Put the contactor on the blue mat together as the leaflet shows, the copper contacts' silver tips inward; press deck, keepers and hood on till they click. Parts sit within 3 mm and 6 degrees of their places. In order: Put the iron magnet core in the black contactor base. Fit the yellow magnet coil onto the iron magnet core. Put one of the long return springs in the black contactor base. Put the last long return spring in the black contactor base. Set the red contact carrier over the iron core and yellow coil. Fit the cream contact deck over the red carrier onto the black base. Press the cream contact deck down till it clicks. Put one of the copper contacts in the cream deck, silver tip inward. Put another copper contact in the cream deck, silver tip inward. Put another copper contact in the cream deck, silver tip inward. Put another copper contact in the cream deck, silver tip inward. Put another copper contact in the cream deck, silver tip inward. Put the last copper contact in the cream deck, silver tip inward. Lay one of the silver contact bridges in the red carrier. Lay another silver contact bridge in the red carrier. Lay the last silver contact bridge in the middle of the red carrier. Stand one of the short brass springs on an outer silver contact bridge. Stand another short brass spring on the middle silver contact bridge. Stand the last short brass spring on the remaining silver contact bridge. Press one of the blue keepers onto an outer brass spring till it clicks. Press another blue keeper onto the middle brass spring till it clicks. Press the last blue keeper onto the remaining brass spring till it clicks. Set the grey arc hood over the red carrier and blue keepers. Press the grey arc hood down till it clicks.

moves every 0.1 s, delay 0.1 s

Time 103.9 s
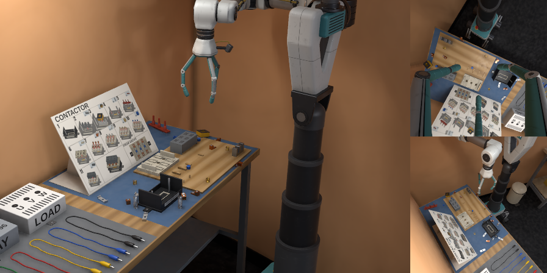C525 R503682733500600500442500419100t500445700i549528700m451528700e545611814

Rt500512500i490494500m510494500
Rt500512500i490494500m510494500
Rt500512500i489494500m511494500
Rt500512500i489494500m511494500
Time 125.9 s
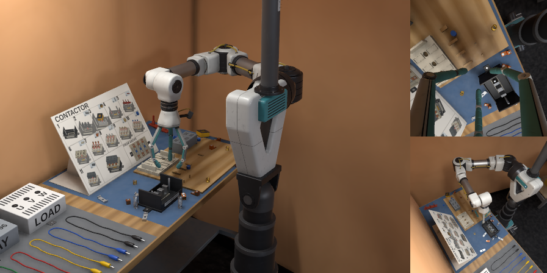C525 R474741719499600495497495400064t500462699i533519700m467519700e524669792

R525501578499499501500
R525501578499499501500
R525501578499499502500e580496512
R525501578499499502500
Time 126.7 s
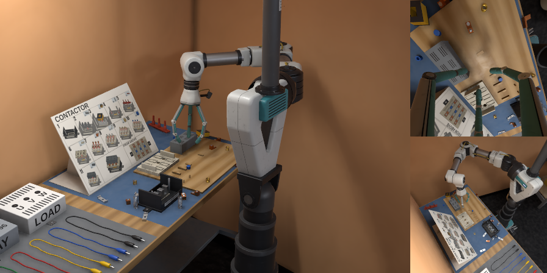C525 R490743774496599490499490401064t500461699i533519700m467519700e576668804

R525501578499499502500
R525501578499499502500
R525501578499499502500
R523504572499499502500e516499496
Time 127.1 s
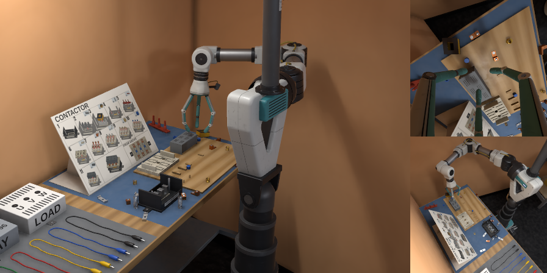C525 R498744800494599487501487401064t500461699i533519700m467519700e590668803

R521509563499499502500e509498498
R516515547499499502500e504501499
R510522530
R505520515500500502500
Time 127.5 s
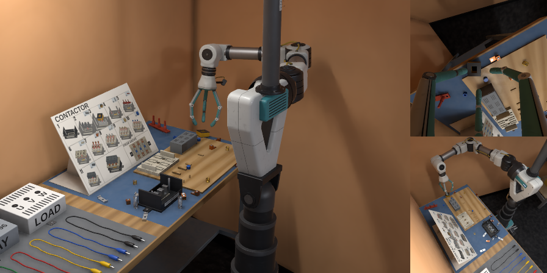C525 R504747821492598485502485401064t500461699i533519700m467519700e594668802

R502513505
hold
hold
hold
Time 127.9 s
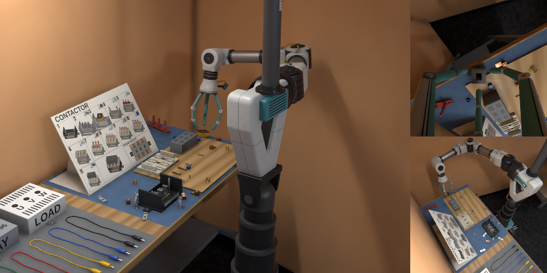C525 R505752824490598484503485401064t500461699i533519700m467519700e594669802

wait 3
R500498499
hold
hold
R500505497
R500511496
R499516496500500499500
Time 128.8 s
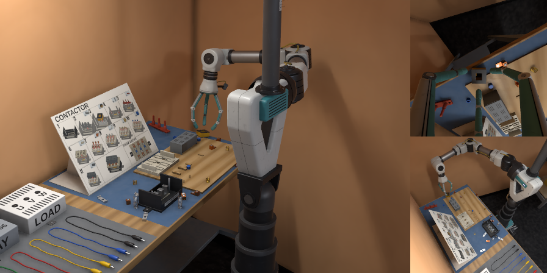C525 R505753824490598485502485401064t500461699i533519700m467519700e594669802

R499515496
R499511497
R500507497
R500503498
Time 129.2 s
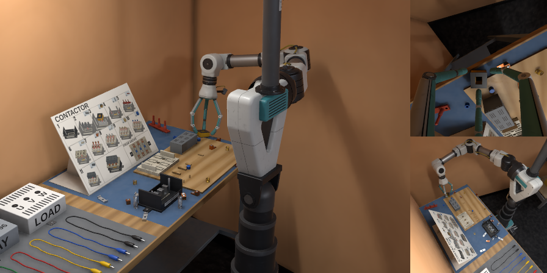C525 R504758823491598484502485401064t500461699i533519700m467519700e593671802

hold
hold
Rt500503500i497499500m502498500
Rt500505500i495497500m504497500
Rt500505500m504497500
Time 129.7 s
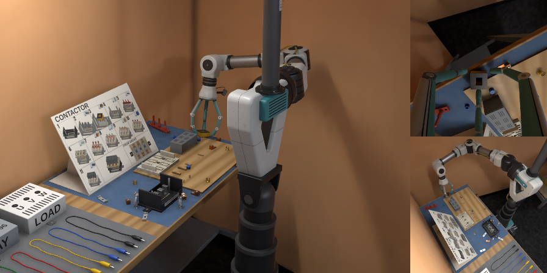C525 R504759823491598485502485401063t500462699i533519700m467519700e593671802

Rt500505500i495497500m505498500
Rt500505500i495497500m505498500
Rt500505500i495497500m505498500
Rt500501500i499500500m501500500
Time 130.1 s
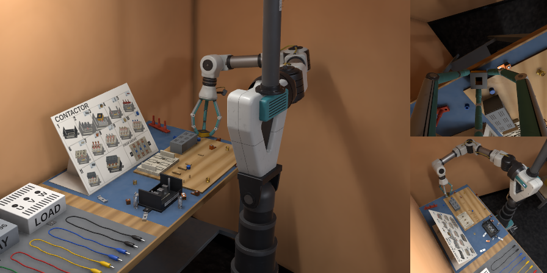C525 R504759823491598485502485401050t500469699i527515700m473516700e593671802

Rt500504499i494497498m506497498
Rt500508498i489493497m511493497
Rt500511497i485491496m515491496
Rt500511497
hold
Ri486491496
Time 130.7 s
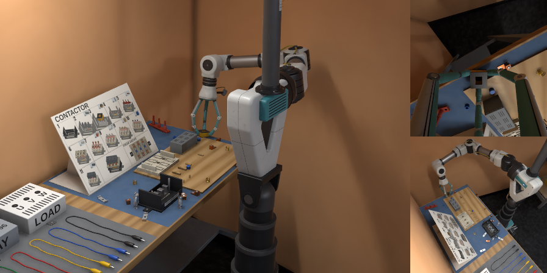C525 R504759823491598485502485401045t500471699i525515699m475514699e593671802

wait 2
R500486498501497501500
R500473497501492501500
R498459494502486502500
R497453488503480502500
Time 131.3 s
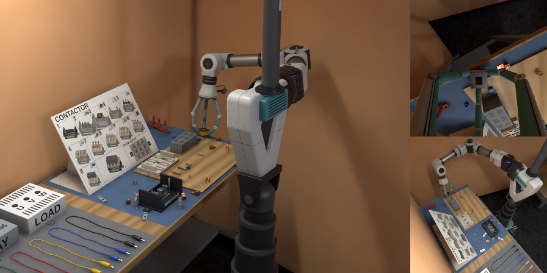C525 R504756823491598485506485401045t500471699i525515699m475515699e593670802

R493458477504476502500
R490467464504474502500
R485480448504474502500
R481489436504474502500
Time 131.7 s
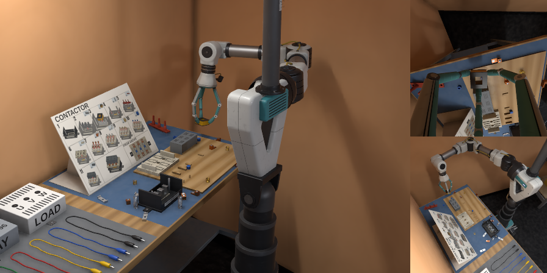C525 R502742817492599487531490405045t500471699i525515699m475515699e594667802

R479494427504474502500e486499503
R478496423504474501500e479498505
R477497422503474501500
R477497421503474501500i487490495m513493496
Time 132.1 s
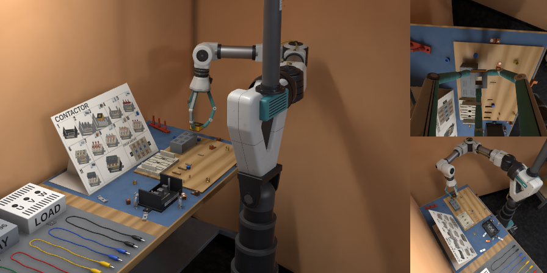C525 R495740791494599490561496421045t500471699i525515699m475515699e586667803

R477497422503474501500
R477496422503474501500
R477496421503473501500
R477497421502473501500e439500498
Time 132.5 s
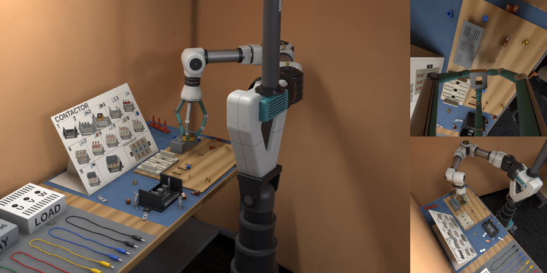C525 R487739765495600493582500443045t500471699i525514699m475515699e569668805

R477497421502474501500
R478497422502474501500
R478497422503474501500
R478497422503474500500
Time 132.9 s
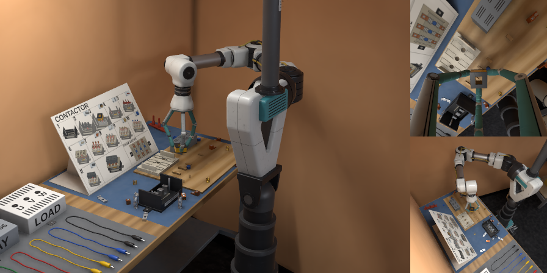C525 R480739739496600495596502472045t500471699i525514699m475515699e544667801

R477497422502474500500e422498469
R477497422502474500500
R478497424502474500500
R480499429502474500500
